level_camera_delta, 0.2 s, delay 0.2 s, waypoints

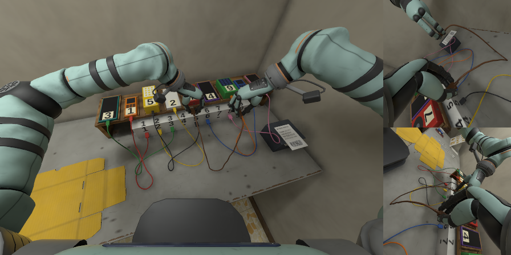R 152 296 274, 0 100 1, -100 -1 10, 6, tips 12 30 105, 21 46 106, 5 49 105. L 6 333 317, 0 100 -1, -99 0 -17, 12, tips 12 -26 104, 19 -51 105, 5 -50 105. Base. Head 0 48. Camera 535, 0 81 59, 100 0 0

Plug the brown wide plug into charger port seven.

R531519478500479500494t504520492i497489495m501492496 L581550512501499499489t501480492i499509497m499510495 B500500499
